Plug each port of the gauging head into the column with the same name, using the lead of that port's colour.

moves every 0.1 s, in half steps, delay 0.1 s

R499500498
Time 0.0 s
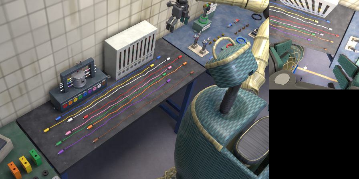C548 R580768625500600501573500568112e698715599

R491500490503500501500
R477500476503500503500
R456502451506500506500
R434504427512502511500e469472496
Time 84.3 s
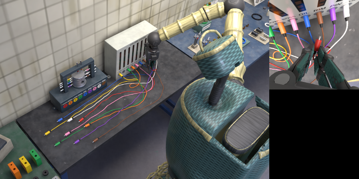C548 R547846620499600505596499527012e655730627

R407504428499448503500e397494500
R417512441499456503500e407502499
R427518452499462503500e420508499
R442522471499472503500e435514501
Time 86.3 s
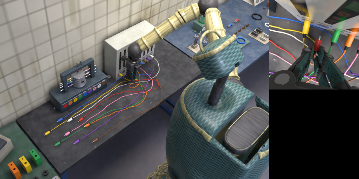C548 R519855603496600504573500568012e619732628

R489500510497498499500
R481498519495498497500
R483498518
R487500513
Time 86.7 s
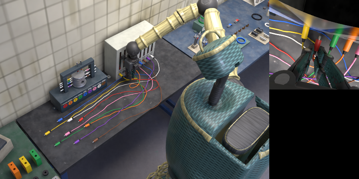C548 R517854605498600502572500569012e618733628

R490500509e494508502
R490498509e496506501
R490498509506500504500e499498498
R489498512512500511500e503490497
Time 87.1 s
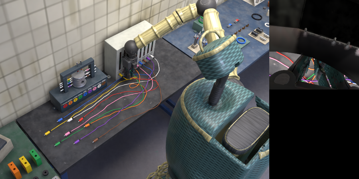C548 R515854608498600502572500569012e617734628

R487496513515500514500e503486495
R486494515515502514500
R486494515512502511500
hold
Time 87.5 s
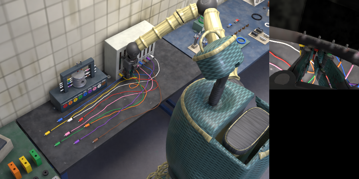C548 R514855609491599509572500569012e617732628

R489490512506500506500
hold
hold
R494490506
R498490501506500504510
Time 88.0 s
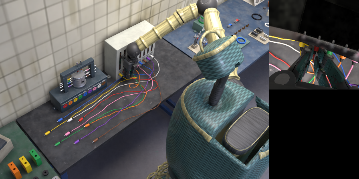C548 R514855609491599510572500569012e617732628

hold
R498490501
hold
R501498497501500502500
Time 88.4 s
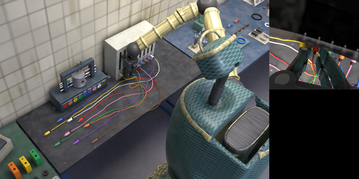C548 R513854609489599512572500569022e617731627

R503484495
R503466484500496500520
R492452452500484500500e501478491
R482452420499472498500e484478489
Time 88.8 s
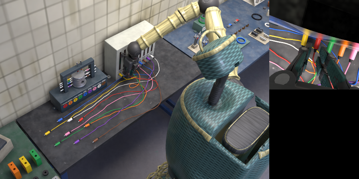C548 R514850608488599512572500570027e619728627

R470466396497462497500e456480483
R461482382497454497500e437486481
R457494377497452497500e424496479
R455500378497452497500e414502476
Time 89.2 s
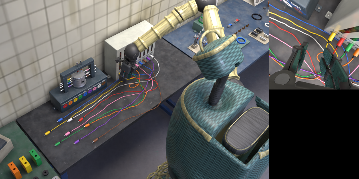C548 R508843587487599507550500587042e610724623

R456504380499450496500e408506471
R455506378499450496500e408508469
R455506378496452495500e406512464
R456504380499452496500e405514460
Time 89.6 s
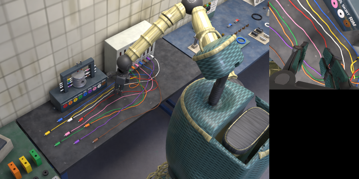C548 R498844560489599502515499599042e590724617

R456504380499452496500e405516456
R455506378499452496500e403518448
R455506378499452496500e406520445
R458506379499452498500e409524442
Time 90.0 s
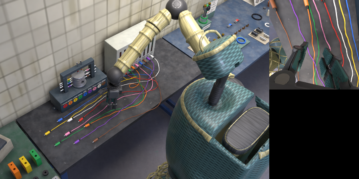C548 R489845533493600498478500598042e569727606

R458510387501454497500e415524442
R462514397501458497500e421526440
R468518410499464498500e431530443
R473522425500470500500e444528453
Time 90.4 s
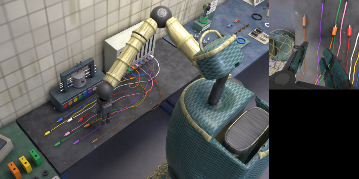C548 R481846511496600498449500586042e549733592

R480530447500478500500e456528462
R487534466500486500500e468526473
R494530483500494500500e481522487
R500522494
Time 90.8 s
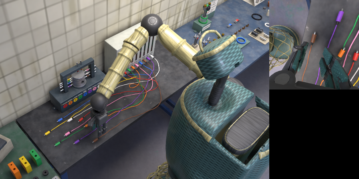C548 R475853495498600497432500573042e539739583

R500510500
hold
R500500500
hold
R500502500500498500479
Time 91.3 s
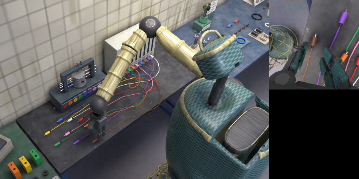C548 R475856495498600497432501573042e537741583

R505518496
R510534492
R508538493e490520495
R503532497e491520497
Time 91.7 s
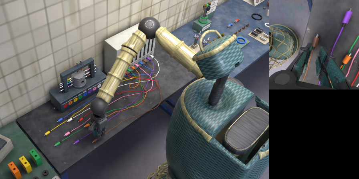C548 R476860494498600497431501572021e536742582

R502526499e493516498
R500518500e495510497
R500510500e497506499
Re497506499
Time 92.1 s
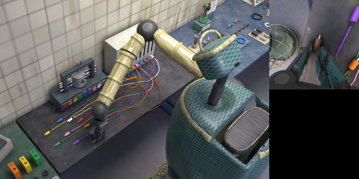C548 R476866494498600497431500572021e534746581

R500506500500500500479
hold
hold
R501506497498500501500
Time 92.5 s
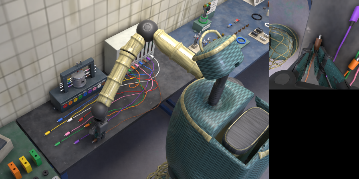C548 R476866494498600498431500572013e534745581

hold
hold
R496490506
R489472516498504501500
R478452543498518501500e528478529
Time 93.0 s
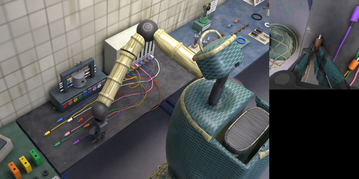C548 R476865494498600498431500572012e535745581

R471444571500532500500e540472537
R466448594500546500500e545472542
R464458607500554500500e548474543
R469464616500562500500e547474539
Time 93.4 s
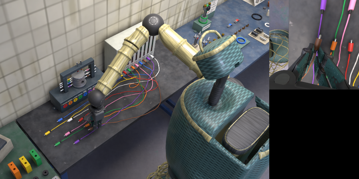C548 R470854508497600498449500586012e543739589

R480472618502566499500e549476539
R498476621502570499500e556472541
R522482617502570499500e562468541
R547486611502570499500e571462542
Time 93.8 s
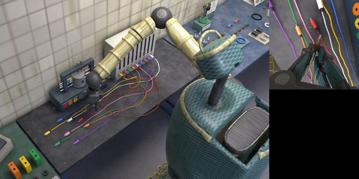C548 R466848534497600499497501600012e554734598

R567492600502568499500e580462543
R576498589500564500500e578466537
R574506579500556500500e571470531
R562512568502546499500e557482525
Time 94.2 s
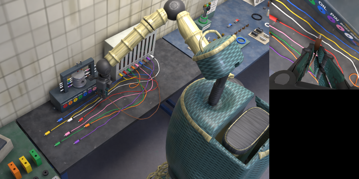C548 R479846557496600501546501589012e571726607

R549520558501538497500e544494523
R528526547501528497500e522504516
R512530536502518499500
R501528521
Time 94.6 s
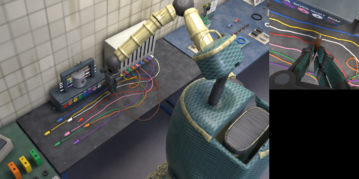C548 R490850570497600502570500571012e581724612

R494520508500502500500
hold
R498502501
hold
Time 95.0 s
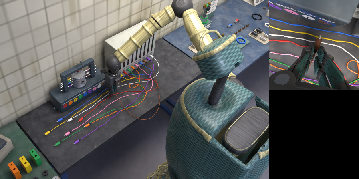C548 R489855573497600503573500568012e580727613

hold
R490500509
R481500519499500498500
R480502517e497514505
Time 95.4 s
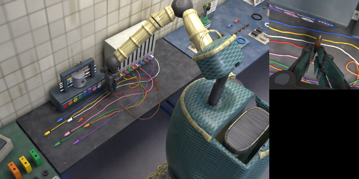C548 R488855575498600503573500568012e580727613

R485500513
R492498509
R494498506
R494500506
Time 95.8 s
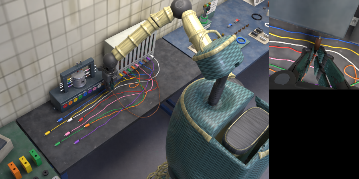C548 R485855578498600502573500568012e579729613

R490500509
R490498509501500502500
R489498510
R485496513503500503500
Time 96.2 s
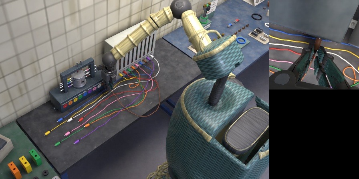C548 R484855579498600502573500568012e578730613

R486496515
R487496513
R489496510
hold
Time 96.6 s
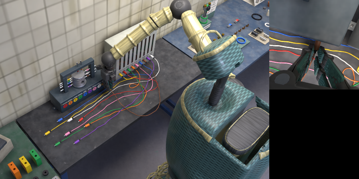C548 R483855580498600502573500568012e578730613

hold
R494496506e505498503
R498496501503500503510e507496502
R500496500
hold
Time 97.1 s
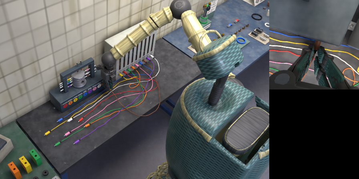C548 R483855580498600503573499568012e578730614

hold
hold
hold
R499496498501500502500
hold
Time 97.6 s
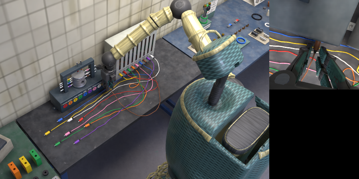C548 R483854580497600503573500568023e578730613

R500498500
R503482495
R499464485500494500520
R481452462500474500500e494484489
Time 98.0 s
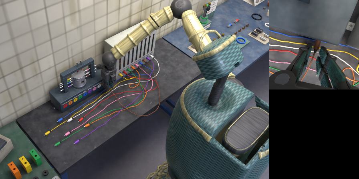C548 R483853580497600503573500568022e579728613

R458452436500452500500e473496484
R438470421499438498500e448514475
R426490417499430498500e431528470
R422502416500426500500e427540470
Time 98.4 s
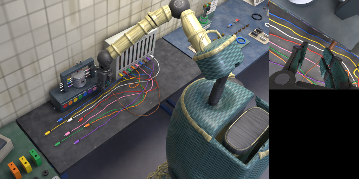C548 R475843567496600502548500588042e573727609

R422506416498426501500e425544466
R422510416498426501500e424546460
R420510419500426500500e424548456
R424512422500430500500e428550454
